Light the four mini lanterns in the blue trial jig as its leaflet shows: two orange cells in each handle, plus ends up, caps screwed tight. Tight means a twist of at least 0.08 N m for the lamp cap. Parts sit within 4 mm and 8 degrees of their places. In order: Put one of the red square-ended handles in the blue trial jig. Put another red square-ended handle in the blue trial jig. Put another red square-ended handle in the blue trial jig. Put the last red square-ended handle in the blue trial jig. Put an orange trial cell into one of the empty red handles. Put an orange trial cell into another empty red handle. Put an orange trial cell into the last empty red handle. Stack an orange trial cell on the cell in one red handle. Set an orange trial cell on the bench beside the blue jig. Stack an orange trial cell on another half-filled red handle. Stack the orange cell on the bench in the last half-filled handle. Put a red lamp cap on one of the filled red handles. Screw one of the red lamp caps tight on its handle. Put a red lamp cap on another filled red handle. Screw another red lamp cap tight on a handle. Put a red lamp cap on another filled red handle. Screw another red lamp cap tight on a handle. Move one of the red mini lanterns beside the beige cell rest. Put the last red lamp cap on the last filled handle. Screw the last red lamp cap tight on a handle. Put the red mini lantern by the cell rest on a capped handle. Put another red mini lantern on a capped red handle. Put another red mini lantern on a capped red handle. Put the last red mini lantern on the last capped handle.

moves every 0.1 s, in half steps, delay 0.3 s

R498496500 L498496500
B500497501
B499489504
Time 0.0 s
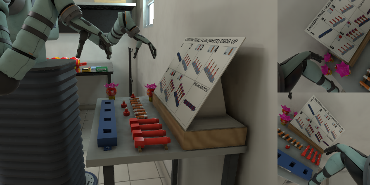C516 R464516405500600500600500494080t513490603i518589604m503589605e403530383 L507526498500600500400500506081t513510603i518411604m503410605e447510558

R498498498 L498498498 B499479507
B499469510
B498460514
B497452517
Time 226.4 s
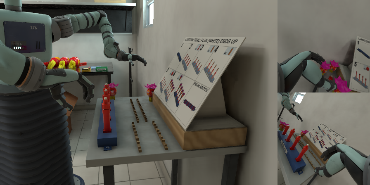C516 R461539360519589541579461548030t513518605i518560605m504561605e378484356 L501538521546543422414500449068t513501604i518420605m503420605e436471589

B488531471
B490524477
B493517484
B497509491
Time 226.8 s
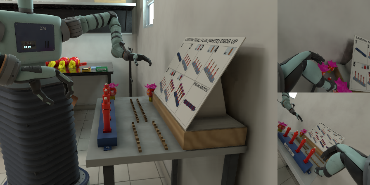C516 R448539368524589538584461538030t513518605i518560605m504561605e363484375 L507539523536543417408500461068t513501604i518420605m503420605e452471598

hold
hold
hold
hold
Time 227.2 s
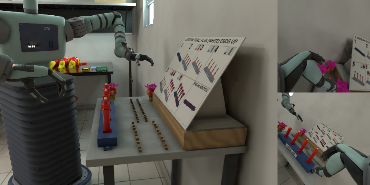C516 R443539371526589537586461534030t513518605i518560605m504561605e358484383 L510539523532543415407500464068t513501604i518420605m503420605e459471601

hold
hold
hold
hold
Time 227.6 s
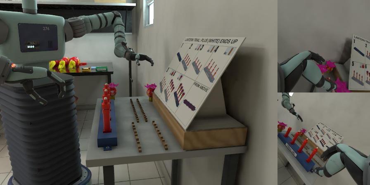C516 R443540370526589537586461534030t513518605i518560605m504561605e358484383 L509538522532543416407500464068t513501604i518420605m503420605e459471601

L504502502
L510512505497500500500
L522526510493502498500
L537540515493502498500e530524474
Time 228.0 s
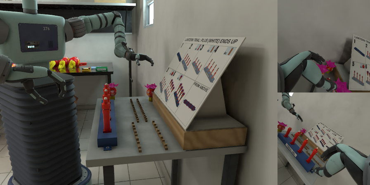C516 R443539370526589537586461534030t513518605i518560605m504561605e358484383 L510539522532543416407500464068t513501604i518420605m503420605e459471601

L551558522492502497500e536538471
L560572530490502495500
L561576534489502496500
L560572533486502496500
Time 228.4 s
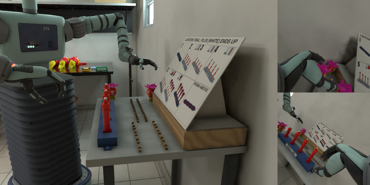C516 R443539370526589537586461534030t513518605i518560605m504561605e358484383 L516546525532538413406500466068t513501604i518420605m503420605e463474598

L551562519488502495500
L541548504490502495500
L526528490
L513510481497498500500
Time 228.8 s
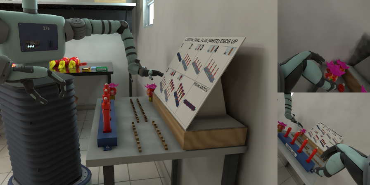C516 R444539370526589537586461534030t513518605i518560605m504561605e358484383 L531565531530528409405500469068t513501604i518420605m503420605e472490588

L504500486
hold
hold
hold
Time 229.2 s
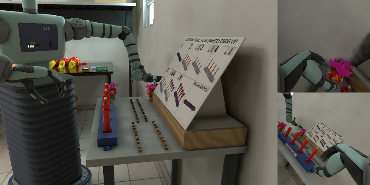C516 R444539370526589537586461534030t513518605i518560605m504561605e358484383 L535569529529524408405500470068t513501604i518420605m503420605e474496584

L502500487e508502482
L505502475
L508502469502498499500
L508502469
L506504473
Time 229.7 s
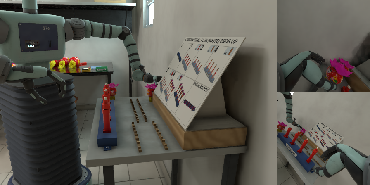C516 R443539370526589537586461534030t513518605i518560605m504561605e358484383 L536569528530525408405500469068t513501604i518420605m503420605e475496582

L506502476t500496500i500503500m500503500
L504500483t500491500i500508500m500509500
L501500489t500494500i500511500m500511500
Lt500494500i500505500m500505500
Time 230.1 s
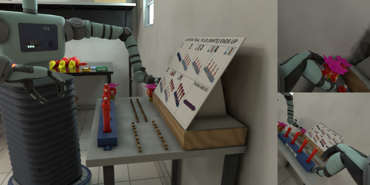C516 R443539370526589537586461534030t513518605i518560605m504561605e358484383 L538571520531525408405500468068t513501604i518420605m503420605e477499577

Lt500495500i500504500m500504500
Li500501500m500499500
Lt500492500i500504500m500502500
Lt501489500i500507500m500503500
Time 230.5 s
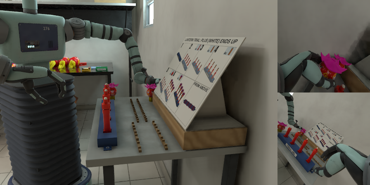C516 R443539370526589537586461534030t513518605i518560605m504561605e358484383 L539572518531525408405500468052t513494604i518429605m503429605e477500576

hold
Lt501489499i500509499m500505499
Lt500489499
L497494500
L494488500i499507500
L489480499
L470476497
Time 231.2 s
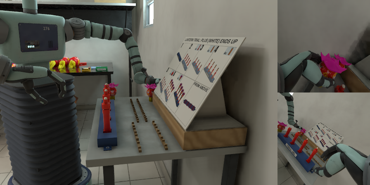C516 R443539370526589537586461534030t513518605i518560605m504561605e358484383 L539572518531525408405500468050t513493604i518430605m503430605e477500576

L452476494
L431482491
L416488488
L406492486
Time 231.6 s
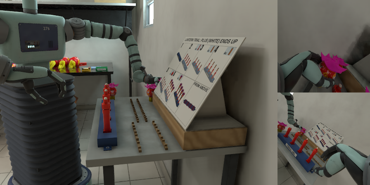C516 R444539370526589537586461534030t513518605i518560605m504561605e358484383 L536569518531525408405500468050t513493604i518429605m503430605e477497579

L400496486
L402500479e502516496
L407502469
L419504459
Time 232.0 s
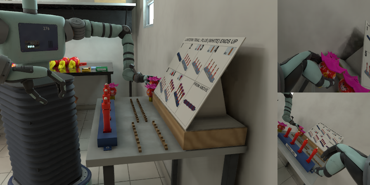C516 R443539370526589537586461534030t513518605i518560605m504561605e358484383 L518566515531526409405500468050t513493604i518429605m503430605e475495583

L434508454
L452510460
L467508468
L482504479
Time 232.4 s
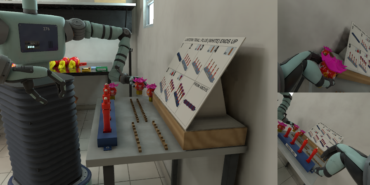C516 R443539370526589537586461534030t513518605i518560605m504561605e358484383 L499567509531526408405500468050t513493604i518430605m503430605e475500582

L492502491
hold
L497498500
hold
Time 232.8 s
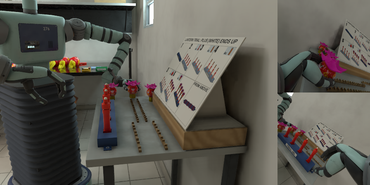C516 R443539370526589537586461534030t513518605i518560605m504561605e358484383 L491569501531525408405500468050t513493604i518430605m503430605e476507577

hold
L498500501496500498500
L498504501492500497500
L500506503492500497500
L498506501495500497500
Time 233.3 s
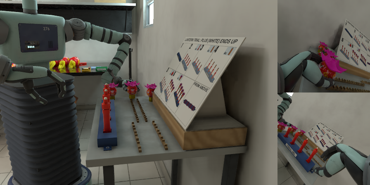C516 R443539370526589537586461534030t513518605i518560605m504561605e358484383 L491570500531525408405500468050t513493604i518430605m503430605e476508577

L498504501
L498502501t501491500i500506500m501503500
L498500501t500497500i500502500m500501500
Lt500501500i500499500m500499500
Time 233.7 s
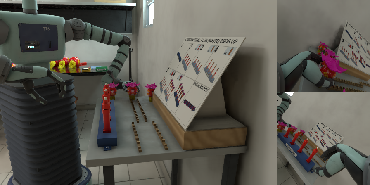C516 R443539370526589537586461534030t513518605i518560605m504561605e358484383 L491571500531519407405501468050t513493604i518430605m503430605e475511576

Lt500501500i500499500m500499500
Lt500502500i500498500m500498500
Lt500502500i500498500m500497500
Lt499506500i500494500m500494500
Lt500510500i500490500m500489500
hold
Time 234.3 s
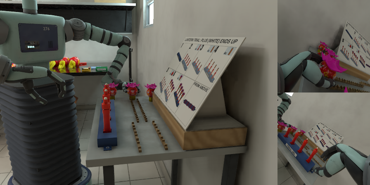C516 R443539370526589537586461534030t513518605i518560605m504561605e358484383 L491572501531519407405501468055t513495604i518427605m503428605e475511576

Lt500505500
L497496503
L493494514
L491492529
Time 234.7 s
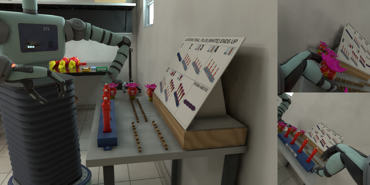C516 R443539370526589537586461534030t513518605i518560605m504561605e358484383 L491572501531519407405501468074t513504604i518418606m503418605e475512576

L485488553
L485484574498498501500t500498500i500502500m501503500
L507488584492482512500t500492500i500508500m501509500e484472543
L535496580486464523500t500489500i500511500m500512500e486478533
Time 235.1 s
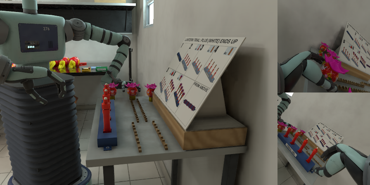C516 R443540370526589537586461534030t513518605i518560605m504561605e358484383 L490571505531520407405501468075t512505605i518417605m503417605e475510578

L548498561478450530500t500489500i500511500m500512500e490490522
L552496542471440533500t500490500i500511500m500512500e497498505
L552492523464436534500t500490500i500504500m500505500e502502496
L550486509461436534500t500497500i500504500m500505500
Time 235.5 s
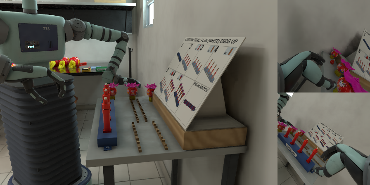C516 R443539370526589537586461534030t513518605i518560605m504561605e358484383 L494569523546517413413487452058t513496605i518426606m503427605e471504588

L548482501457438532500t500497500i500503500
L550478494454438529500t500501500i500502500m500501500
L550474488451438529500t500495499i499504499m500502500
L551472485451438529500t500500499i500501500m500501500
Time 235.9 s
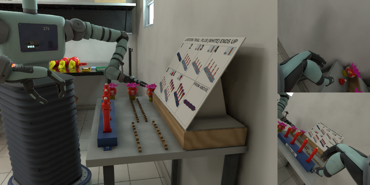C516 R443540370526589537586461534030t513518605i518560605m504561605e358484383 L507568529578512439451451428041t513488605i518433606m503435605e471504589

L550470481450438528500t500495500i500504500m500502500
L547470478447438527500t500500501i500499500m500499500
L543472479446436526500m500499500
L537474478446436526500t500501500i500499500
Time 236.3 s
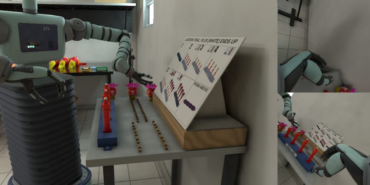C516 R443540370526589537586461534030t513518605i518560605m504561605e358484383 L519563527596515476498419441036t513486604i518437605m504437605e473502584

L533478477446438526500e513486470
L530480477446438529500
L526480475446436529500
L520482474446436529500
